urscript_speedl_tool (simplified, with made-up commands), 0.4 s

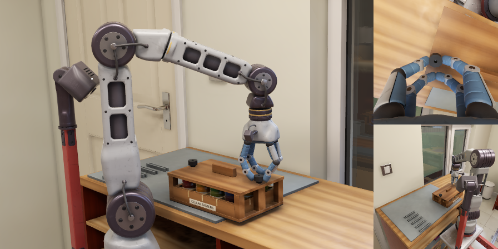R 175 489 1535, 0 100 0, -89 0 46, 21, tips 18 -18 146, 18 19 146, -18 5 142, -18 -6 142. Base. Camera 601, -1 22 98, 100 5 0

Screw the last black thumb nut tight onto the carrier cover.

speedl(in_tool([0.016, -0.033, 0.001, -0.01, 0.00, 2.09]), a=5)
rq_move(242)
set_thumb([-0.001, 0.004, -0.001])
set_index([0.000, -0.004, 0.002])
set_middle([0.000, 0.000, 0.000])
set_ring([0.000, 0.000, 0.000])
set_base([0.000, 0.000, 0.000])
